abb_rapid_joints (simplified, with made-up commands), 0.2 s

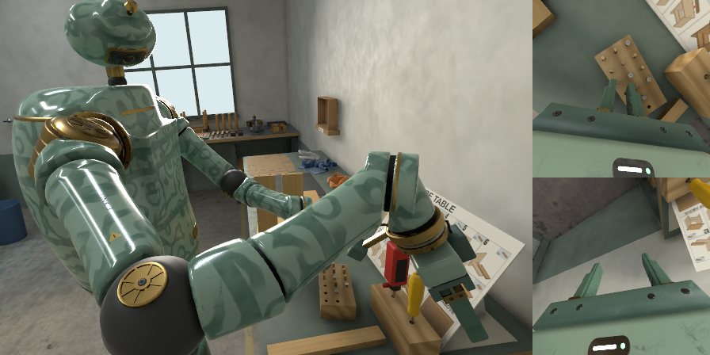R joints 59 56 -49 93 81 -97 72, 567 -407 1126, 48 -13 -87, 26 97 0, 70. L joints 44 -3 -63 71 48 -115 -52, 487 3 927, 35 21 -91, 54 -84 1, 19. Torso joints 463. Base. Camera 293 -711 1443, 6 94 -32, 99 -9 -7
T_ROB_R: MoveAbsJ [58.7,56.5,-48.7,93.4,81.5,-96.6,72.1], v10, fine, tool0;
T_ROB_R: g_MoveTo 69.7;
T_ROB_L: MoveAbsJ [43.8,-3.3,-62.8,70.6,48.4,-115.1,-51.7], v10, fine, tool0;
T_ROB_L: g_MoveTo 18.8;
Set_torso [462.8];
Set_base [0.0,0.0,0.0];

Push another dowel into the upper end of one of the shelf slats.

T_ROB_R: MoveAbsJ [58.7,56.4,-48.7,93.3,81.5,-96.6,72.0], v10, fine, tool0;
T_ROB_L: MoveAbsJ [44.4,-3.7,-64.7,66.1,46.3,-110.1,-53.7], v100, fine, tool0;
Set_base [0.0,-0.1,0.0];
